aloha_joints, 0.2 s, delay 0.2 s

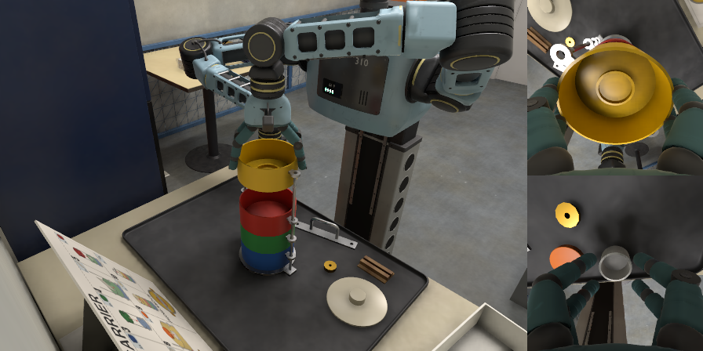R joints 85 41 -105 134 -105 80 10, 298 -96 54, 0 0 -100, -8 -100 0, 40, tips 19 -28 131, 19 28 131, -19 29 131, -19 -28 131. L joints 127 22 -114 92 -56 82 16, 460 65 264, -1 0 -100, 72 -69 0, 112, tips 19 66 130, 19 -66 130, -19 -66 130, -19 67 130. Torso joints 673. Base. Camera 891 513 629, -57 -61 -55, -73 69 0
[2.222, 0.391, -1.994, 1.611, -0.972, 1.432, 0.281, 1.00, 0.019, 0.066, 0.130, 0.019, -0.066, 0.130, -0.019, -0.066, 0.130, -0.019, 0.067, 0.130, 1.485, 0.716, -1.824, 2.343, -1.839, 1.397, 0.171, 0.36, 0.019, -0.028, 0.131, 0.019, 0.028, 0.131, -0.019, 0.029, 0.131, -0.019, -0.028, 0.131, 0.673, 0.000, 0.000, 0.000]

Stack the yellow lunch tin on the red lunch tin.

[2.208, 0.393, -2.004, 1.628, -0.987, 1.409, 0.291, 0.91, 0.019, 0.046, 0.135, 0.020, -0.034, 0.136, -0.018, -0.033, 0.136, -0.018, 0.034, 0.136, 1.485, 0.716, -1.824, 2.343, -1.839, 1.397, 0.171, 0.37, 0.019, -0.028, 0.131, 0.019, 0.029, 0.131, -0.019, 0.030, 0.131, -0.019, -0.029, 0.131, 0.674, 0.000, 0.000, 0.000]
